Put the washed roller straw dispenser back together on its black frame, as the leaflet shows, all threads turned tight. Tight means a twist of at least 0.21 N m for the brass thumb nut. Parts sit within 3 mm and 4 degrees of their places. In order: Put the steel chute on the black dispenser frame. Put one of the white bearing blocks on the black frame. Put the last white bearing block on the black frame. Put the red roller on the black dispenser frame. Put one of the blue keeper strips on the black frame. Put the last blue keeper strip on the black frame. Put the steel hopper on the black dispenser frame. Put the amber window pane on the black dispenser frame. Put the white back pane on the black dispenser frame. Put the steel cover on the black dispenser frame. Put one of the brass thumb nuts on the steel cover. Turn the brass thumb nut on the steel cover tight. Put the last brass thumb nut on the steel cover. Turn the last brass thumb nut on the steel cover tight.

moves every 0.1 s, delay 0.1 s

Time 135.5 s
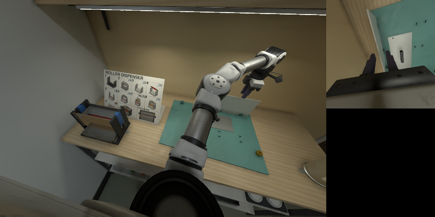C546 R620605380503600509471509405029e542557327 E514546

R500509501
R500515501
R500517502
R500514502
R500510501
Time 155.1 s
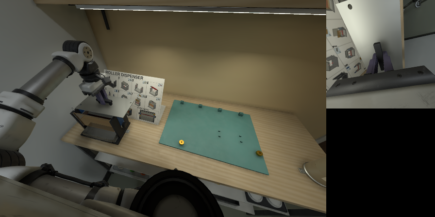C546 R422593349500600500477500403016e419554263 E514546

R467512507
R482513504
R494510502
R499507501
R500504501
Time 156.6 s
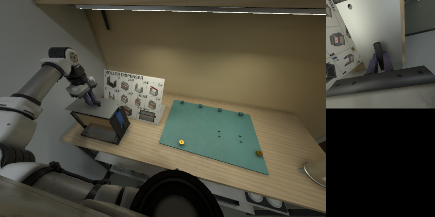C546 R410599352499600500477500403016e419558265 E514546

R500505499
R500504499
R500504500
R501503500
hold
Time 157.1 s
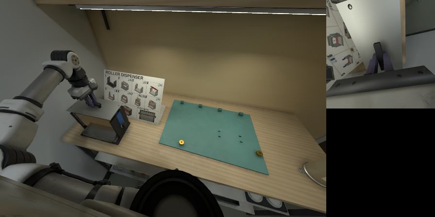C546 R410602352499600500477500403016e418560264 E514546

hold
hold
R499504500
R500508500
R500509500
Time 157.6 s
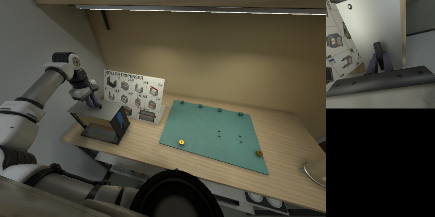C546 R410605352499600500477500403016e418561264 E514546

R500508500
hold
hold
R500501500500500500514
hold
hold
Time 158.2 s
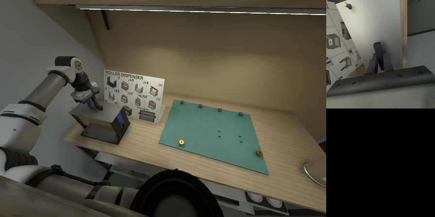C546 R410606352499600501477500403016e418562264 E514546

hold
hold
hold
R500498500
R500493500
R501485500
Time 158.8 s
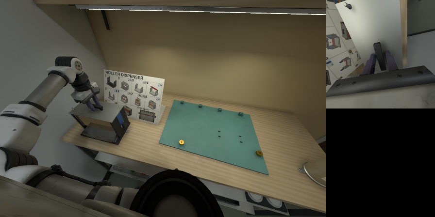C546 R410605352499600501477500403030e418561264 E514546

R504475499500499500500
R510470497500498500500
R523478494500494500500
R538492490500490500503
R550502488500486500500
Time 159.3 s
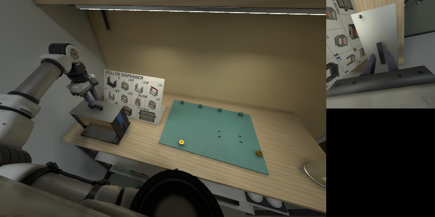C546 R417595350499600501484500401030e419555262 E514546

R557508486500482499505
R560512485500479499500
R560515485500477499504
R560518485500475499500
R559520485500474499503
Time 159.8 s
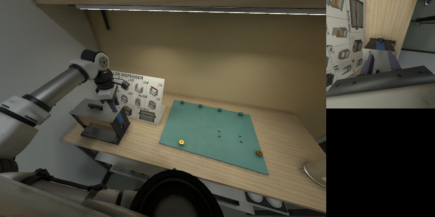C546 R452602342499600501525501403039e419552259 E514546

R558522485500474499500
R558524486500474499503
R558525487500474499500
R557526486500474499500e505505529
R557526486500475499500e506509535
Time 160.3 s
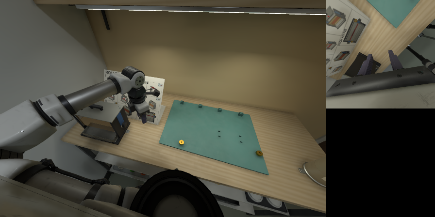C546 R480613335500600500564500423045e422550268 E514546

R557526486500476499500e512502539
R557525486500478500500
R557525486500480499500
R555525486500482499500
R552525487500484499500
